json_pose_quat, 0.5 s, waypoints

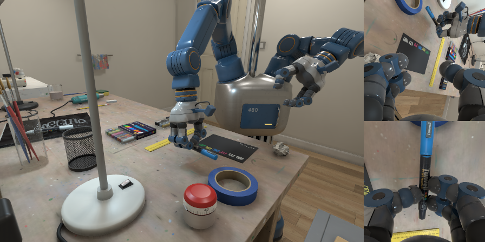R 599 -369 65, 21 9 -97, 65 -76 7, 6, tips 0 -15 108, 15 13 110, -15 14 110. L 540 -91 199, 17 -76 -62, -16 -65 75, 40, tips 0 32 115, 15 -30 118, -15 -30 117. Camera 1102 -403 304, -94 2 -33, 2 100 2
{"right": {"position": [0.599, -0.369, 0.065], "rotation": [0.008, -0.930, -0.350, -0.113], "gripper": 0.006, "thumb": [0.000, -0.015, 0.108], "index": [0.015, 0.013, 0.110], "middle": [-0.015, 0.014, 0.110]}, "left": {"position": [0.540, -0.091, 0.199], "rotation": [0.420, 0.900, -0.036, 0.111], "gripper": 0.040, "thumb": [0.000, 0.032, 0.115], "index": [0.015, -0.030, 0.118], "middle": [-0.015, -0.030, 0.117]}}

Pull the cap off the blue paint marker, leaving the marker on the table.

{"right": {"position": [0.531, -0.264, 0.098], "rotation": [0.203, -0.955, -0.150, -0.158], "gripper": 0.000, "thumb": [0.000, -0.013, 0.106], "index": [0.015, 0.012, 0.108], "middle": [-0.015, 0.012, 0.108]}, "left": {"position": [0.546, -0.120, 0.175], "rotation": [0.419, 0.900, -0.037, 0.111], "middle": [-0.015, -0.031, 0.118]}}
